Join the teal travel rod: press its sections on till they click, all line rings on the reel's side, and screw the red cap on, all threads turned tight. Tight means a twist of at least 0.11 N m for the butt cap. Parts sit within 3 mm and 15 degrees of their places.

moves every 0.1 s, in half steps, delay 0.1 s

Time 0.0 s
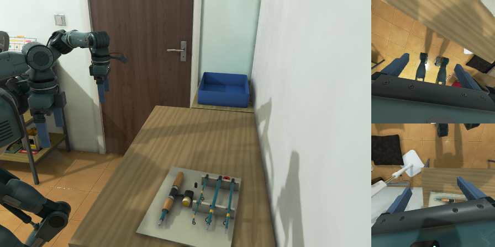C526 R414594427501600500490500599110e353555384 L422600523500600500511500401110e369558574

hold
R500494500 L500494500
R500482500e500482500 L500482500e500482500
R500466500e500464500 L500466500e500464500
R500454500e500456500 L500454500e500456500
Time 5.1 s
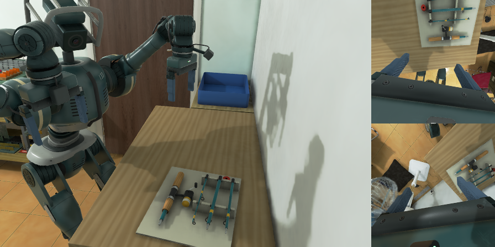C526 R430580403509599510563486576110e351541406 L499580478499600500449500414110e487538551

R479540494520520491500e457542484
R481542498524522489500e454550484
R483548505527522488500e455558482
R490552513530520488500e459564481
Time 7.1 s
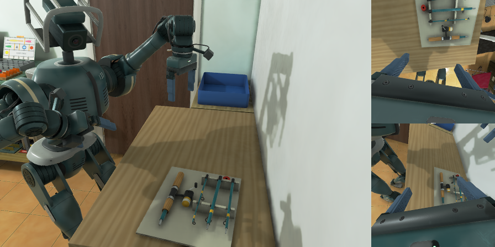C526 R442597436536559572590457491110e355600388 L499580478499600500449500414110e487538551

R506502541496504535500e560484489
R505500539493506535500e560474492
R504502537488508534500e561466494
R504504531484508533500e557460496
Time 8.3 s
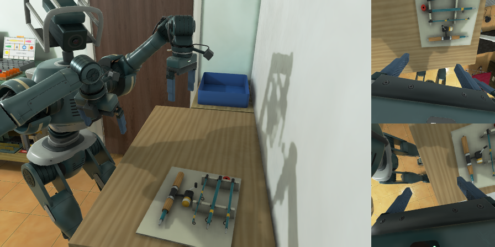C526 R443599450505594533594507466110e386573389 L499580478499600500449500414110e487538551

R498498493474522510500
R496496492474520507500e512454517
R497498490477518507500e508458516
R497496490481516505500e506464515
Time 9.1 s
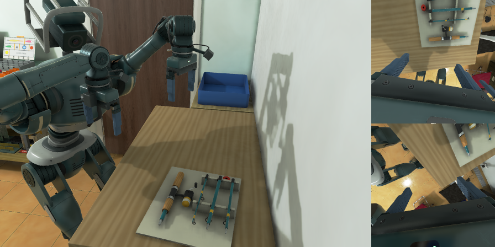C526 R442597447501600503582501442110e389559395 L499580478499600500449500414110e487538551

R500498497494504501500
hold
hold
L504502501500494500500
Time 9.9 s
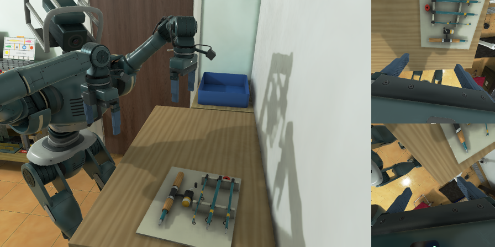C526 R442597447500600500581500441110e389557396 L502581479499600500465500406110e487538552

L527512511500444500500e495494509
L531514512498436499500e494492508
L534516514498430499500e497496508
L534516514500428500500e501498506
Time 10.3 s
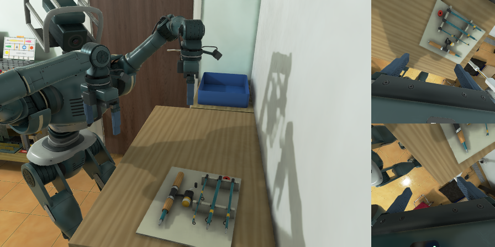C526 R442597447500600500581500441110e389557395 L508584482500600499512499401110e486537553

L534516514500428500500e500498503
L533520513500428500500e499498502
L533520513500428500500e506508505
L531520512498428499500e513514506
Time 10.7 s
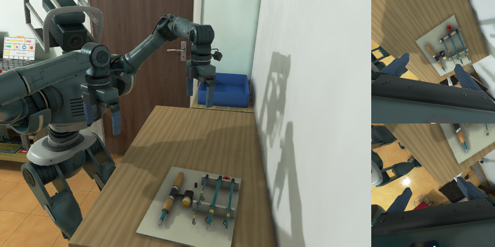C526 R442597447500600500581500441110e389557395 L516588485499600500563500422110e487538554

L532524515500428500500e517518508
L532524515500426500500e515518507
R501500498500502500460 L531524512500426500500e513516506
R503502500500504500460 L530524511501426498500e516520505
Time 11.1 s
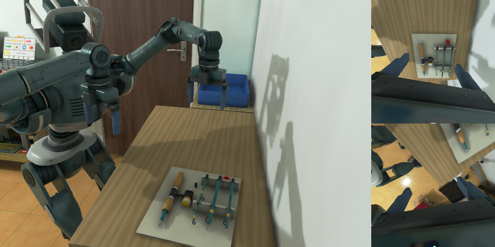C526 R442597447500600500580500440107e389557395 L523593488500600499594500467110e490542555

R507504501500510500460 L528526512501428498500e516520505
R516508502500520500460 L528528512498428499500e517522508
R526512503500530500460 L527528511498426499500e515522507
R536516503500540500460 L527528511500426500500e512518501
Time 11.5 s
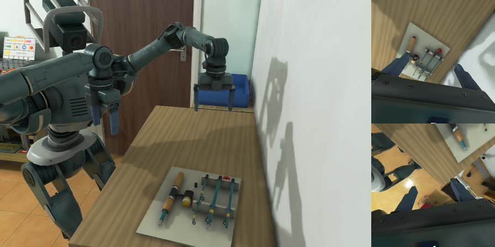C526 R446599447500600500571500429071e391556396 L529599490500600500598500522110e494546557

R543520503500550500462 L527528511500428500500e513520500
R548526504498560499500 L527530511502426501500e512520497
R552532505498568499500 L524532511503428502500e514524496
R555534505500572497500 L523532510503428505500e515528494
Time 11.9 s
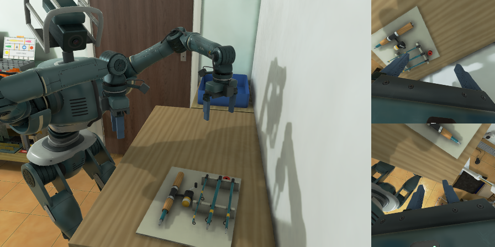C526 R456604448500600500534500406035e399555400 L535606493499600501571500570110e497551556

R555538505501574498500 L523534510504426508500
R553540504500574500500 L520534511504428511500
R552544505498574499500 L518534509504428511500e515530491
R549546506498572499500 L518534506503428512500e517536495
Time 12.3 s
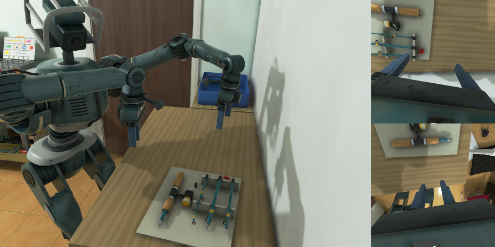C526 R469615449499600500472500404033e408555405 L540614495489599501517501599110e500557554

R548548504500572497500 L518536506502430514500e512532497
R546552503500574497500 L516538505499430514500e512528501
R543554503498574499500 L516538505496428515500e510526510
R540556504498574499500 L518538504493428515500e512532520
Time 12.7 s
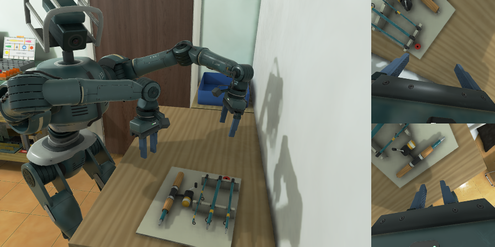C526 R479626450499600499425499434033e416557409 L543622496479597491463501593110e503564554

R538560504501572498500 L519538502492430514500e512536533
R538562504501574498500 L517540501491430511500e511528537
R536564503498574499500 L519540502490430510500e507520543
R532562502498568499500 L519536502490434510500e502512540
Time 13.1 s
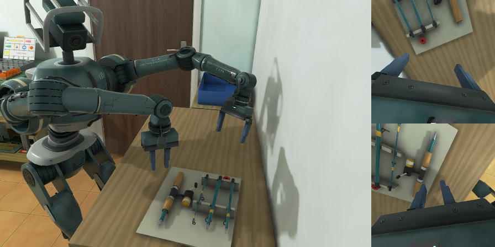C526 R486639450499600500403499476033e424561414 L547630496479595475425501566110e505570562

R527558501498560499500 L517532501488440509500
R522546502500550500500 L514528498491452505500
R518538504501540498500 L512522501492462504500
R512528501500528497500 L507516501495474503500
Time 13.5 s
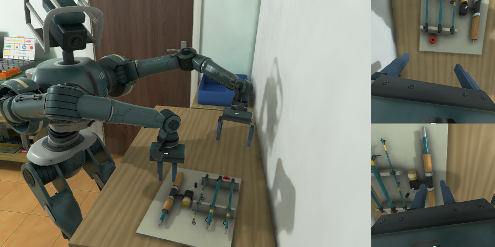C526 R491650451500600500401500515033e429567418 L550636497487591461406500533110e505572569

R507518501498516499500 L504510501496484502500
R503508500500508500500 L503506500497492500500
hold
hold
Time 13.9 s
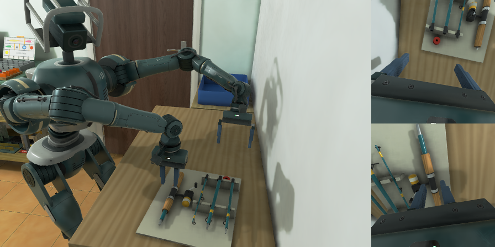C526 R492652451500600500403500523033e430568419 L551638497489590459403500526110e505573571

hold
R503508500500500500503
R505518497
R507532495
R507542495
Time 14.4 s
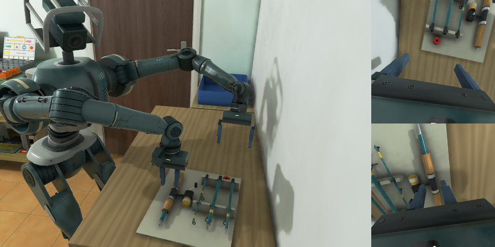C526 R493655450500600500403500524036e431570419 L551638497489590459403500526110e505573571

R504550498
R503550500
R501542498
R501532498
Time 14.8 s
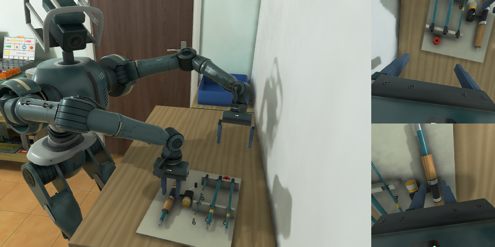C526 R493666450500600500403500523036e434576420 L551638497489590459403500526110e505573571

R500522500
R499512502
R500504500
hold
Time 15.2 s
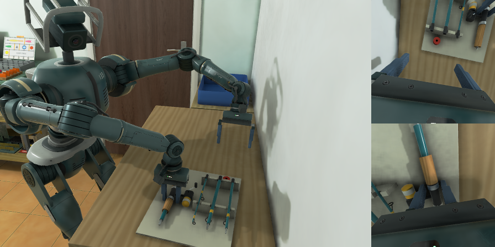C526 R493669450500600500403500523036e434578420 L551638497489590459403500526110e505573571

R500500500500500500463
hold
hold
hold
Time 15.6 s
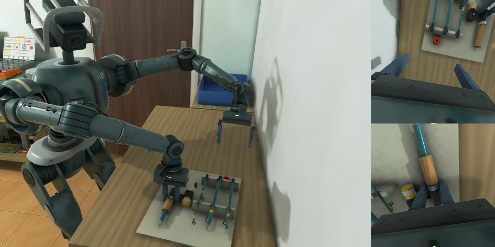C526 R493669450500600500403500523022e434578420 L551638497489590459403500526110e505573571

hold
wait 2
R501492498
R500482500
R500464500
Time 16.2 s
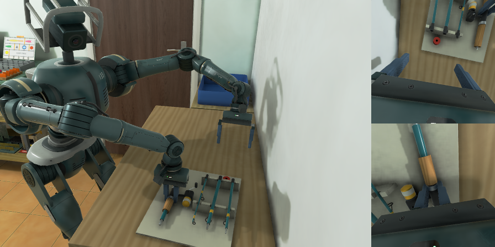C526 R493668450500600500403500523021e434577420 L551638497489590459403500526110e505573571

R500454500
R500448500
R500450503
R500460500
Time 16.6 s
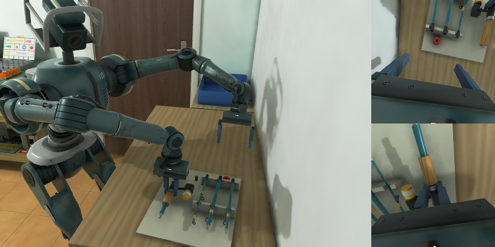C526 R493659450500600500403500523021e432572419 L551638497489590459403500526110e505573571

R500474500
R500486500
hold
R500498500501500498500
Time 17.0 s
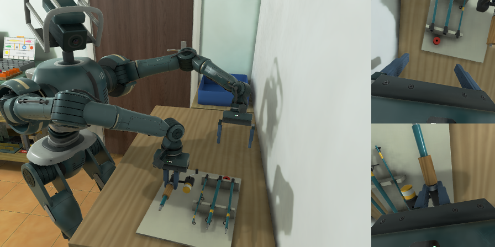C526 R493654450500600500403500523021e431570419 L551638497489590459403500526110e505573571

hold
L500498500500500500460
R500494500500492500500 L500500500500500500460
R497488498500482500500 L500500500500500500460
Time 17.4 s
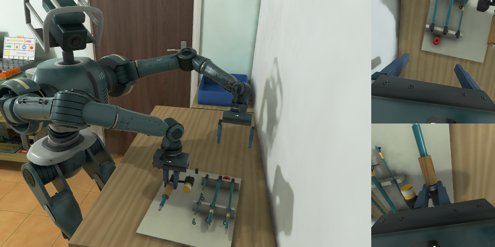C526 R493654450500600500403500523021e431570419 L551637497489590459403500526102e505573571

R495480493501468498500 L500500500500500500460
R492474494501454498500 L499500502500500500460
R491466493501442498500 L499500502500500500460
R487460490500432500500 L500500500500500500460
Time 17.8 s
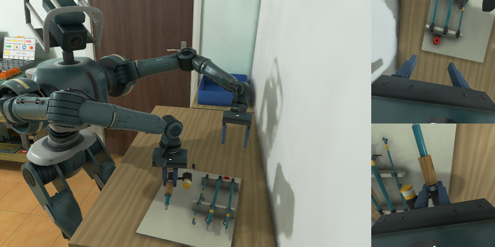C526 R492650449501600500400501494021e428568416 L551638497489590459403500526066e505573571

R487458487500426500500
R487460487500424500500e481486485
R487462487500424500500e481488485
R486462489500424500500e481490485
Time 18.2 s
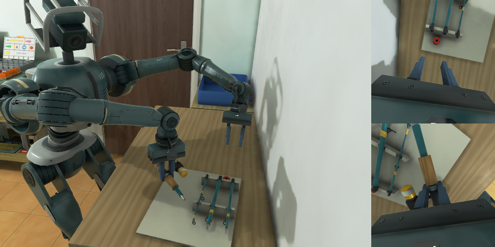C526 R489641446501600500419500442021e424566412 L551638497489590459403500526031e505573571

R487464487502426501500e480494484
R486466486500424500500e481494485
R486468486496426502500e486494489
R486470486489428504500e490486497
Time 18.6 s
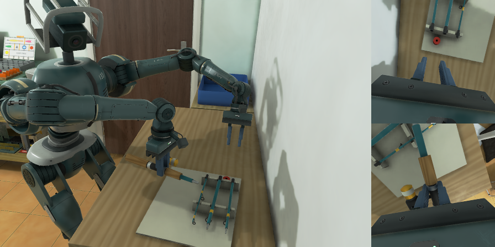C526 R486634443501600499464499407021e420564409 L551638497489590459403500526031e505573571

R487474484483430505500
R486474482476430504500
R488474480469434501500
R491476480464436497500 L497500498
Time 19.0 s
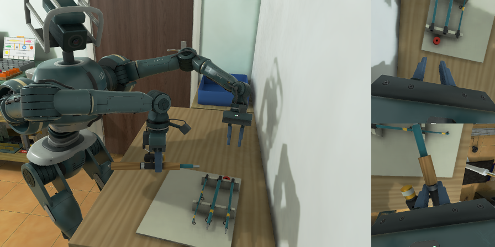C526 R483628439503599484516484403021e418560410 L551638497489590459403500526031e505573571

R493478479464436494500 L494502488
R495478481465434490500 L489506476
R496478482467436487500e463472489 L480512464501498498500
R495478483468436482500 L473516453
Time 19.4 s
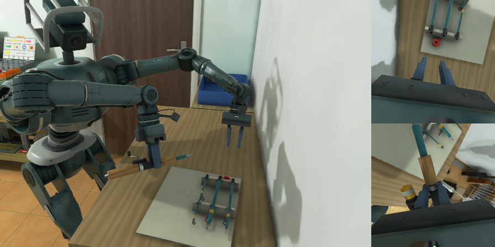C526 R482623435523590464557457430021e412554408 L549639493489590459403500526031e505573568

R496478486471436479500 L469518442500500500500
R497478490475438477500 L467518436
R498478493478438473500 L465520431
R497480495481438470500e415524453 L467520436
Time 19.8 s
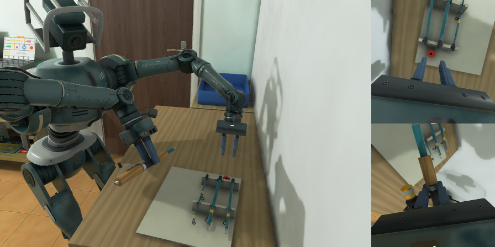C526 R482619432556575465571435474021e398554400 L542643480489591459403500525031e506573559

R497484498485446473500e418530458 L471516444
R497486500489456479500e430534465 L475512455
R498488499492470484500e447528476 L484510469
R498492499496480489500e463520486 L491508480
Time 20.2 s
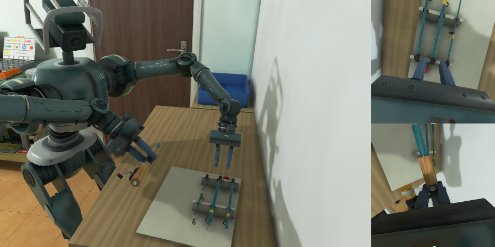C526 R481615431580558485559420509021e382561392 L536647468489591459403500525031e505574551

R499496502498490493500e482510494 L495504491
hold
hold
hold
